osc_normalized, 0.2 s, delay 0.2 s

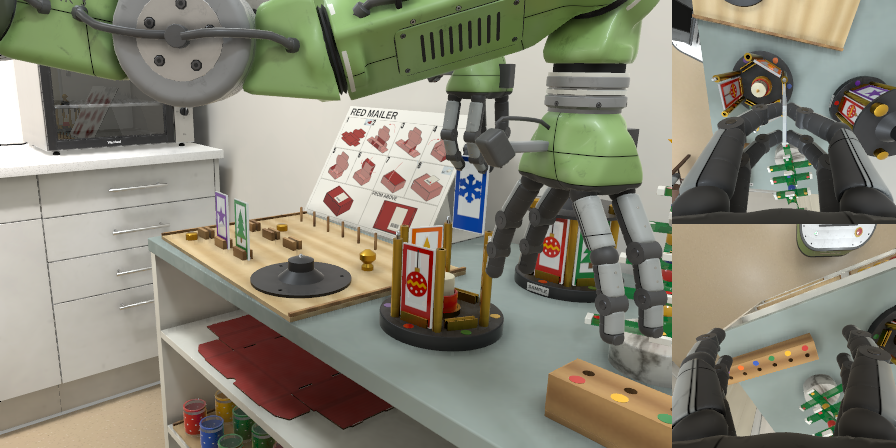R 484 -332 175, 0 0 -100, 0 100 0, 126, tips 18 -74 147, 18 74 147, -18 74 147, -18 -74 147. L 605 8 230, 0 1 -100, 90 43 0, 0, tips 18 7 146, 18 -7 146, -18 -6 146, -18 8 146. Base. Camera 145 -712 353, 32 91 -25, 94 -33 1

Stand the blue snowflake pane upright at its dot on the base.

[0.000, 0.000, 0.000, 0.000, 0.000, 0.000, -1.00, 0.000, 0.000, 0.000, 0.000, 0.000, 0.000, 0.000, 0.000, 0.000, 0.000, 0.000, 0.000, -0.001, 0.003, -0.194, 0.000, 0.000, 0.000, 1.00, 0.000, 0.000, 0.000, 0.000, 0.000, 0.000, 0.000, 0.000, 0.000, 0.000, 0.000, 0.000, 0.000, 0.000, 0.000]
